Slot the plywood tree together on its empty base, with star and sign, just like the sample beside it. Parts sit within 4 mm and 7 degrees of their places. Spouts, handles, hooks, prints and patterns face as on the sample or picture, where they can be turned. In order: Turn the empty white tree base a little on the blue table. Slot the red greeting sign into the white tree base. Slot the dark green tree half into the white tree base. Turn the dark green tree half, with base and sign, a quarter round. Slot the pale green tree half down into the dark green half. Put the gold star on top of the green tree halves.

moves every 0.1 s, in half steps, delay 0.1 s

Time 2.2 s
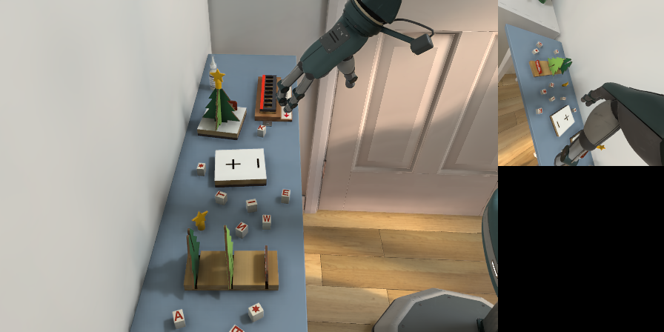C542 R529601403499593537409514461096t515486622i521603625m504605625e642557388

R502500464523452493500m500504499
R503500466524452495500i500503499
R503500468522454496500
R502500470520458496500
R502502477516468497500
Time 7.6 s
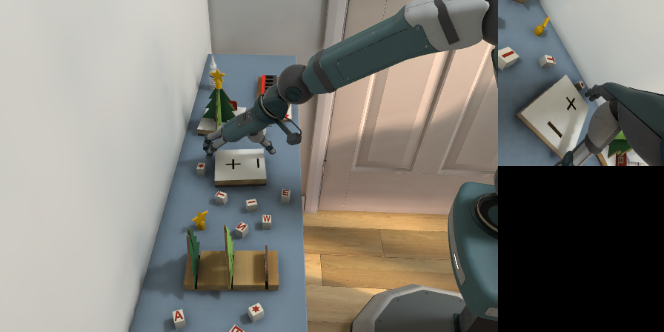C542 R493661433499596526400500496096t515474615i521620616m504620617e596565402

hold
R500502500
hold
Rt500504503i500495504m500494504
Rt500505503
Ri500494504m500494504
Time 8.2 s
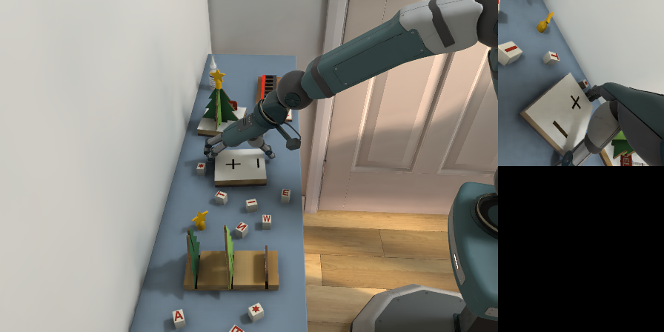C542 R493663433499596526400500496096t515476616i521618617m504618619e595566402

Ri500492504m500494503
Ri500493504m500494503
Rt500502501i500499501m500495503
Rt500503502m500495503
R502502501500500500500t500503502m500500499
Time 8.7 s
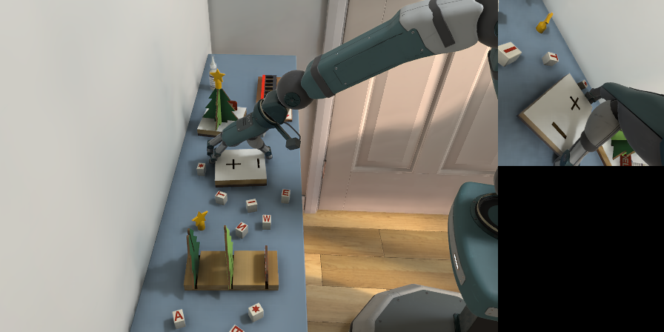C542 R493663433499596526400500496096t515480619i521613621m504610624e595566402

Rt500505503i500499500m500500499
Rt500506503
Rt500503501i500494503m500498501
Rt501505501i500491504m500496501
hold
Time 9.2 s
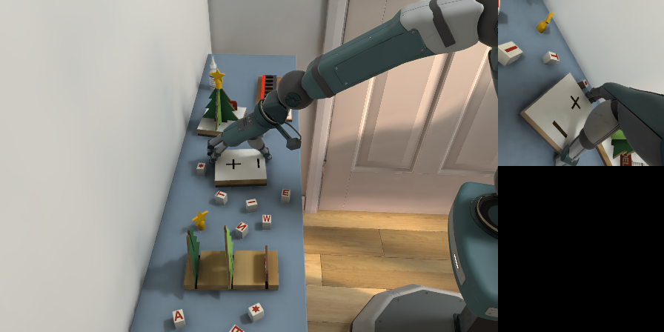C542 R493663433499596526400500496096t515483621i521614621m504611623e595566402

Rt500505501i500492503
hold
hold
R502500501496504499500
R505500503492510500500
R509500504485520500500
